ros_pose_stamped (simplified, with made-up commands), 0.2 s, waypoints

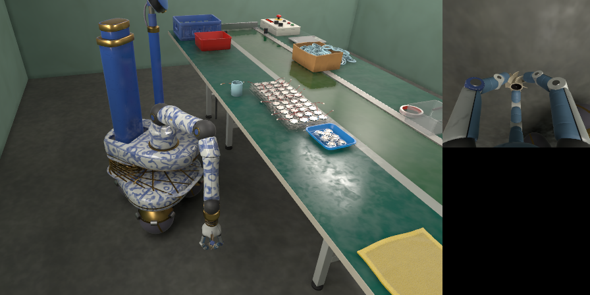R 471 -244 147, 0 1 -100, -100 0 0, 29, tips 0 -22 146, 20 11 146, -20 11 146. Camera 971 -1217 1415, -36 76 -55, 90 44 2
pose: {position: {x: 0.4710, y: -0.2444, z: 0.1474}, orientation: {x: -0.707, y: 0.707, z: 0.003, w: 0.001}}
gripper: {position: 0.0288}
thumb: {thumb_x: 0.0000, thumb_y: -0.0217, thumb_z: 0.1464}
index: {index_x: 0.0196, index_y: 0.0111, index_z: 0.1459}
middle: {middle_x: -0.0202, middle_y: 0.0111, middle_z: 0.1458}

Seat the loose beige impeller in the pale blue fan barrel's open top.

pose: {position: {x: 0.4710, y: -0.2444, z: 0.1741}, orientation: {x: -0.707, y: 0.707, z: 0.003, w: 0.001}}
gripper: {position: 0.0140}
thumb: {thumb_x: 0.0000, thumb_y: -0.0182, thumb_z: 0.1446}
index: {index_x: 0.0163, index_y: 0.0090, index_z: 0.1447}
middle: {middle_x: -0.0174, middle_y: 0.0087, middle_z: 0.1446}
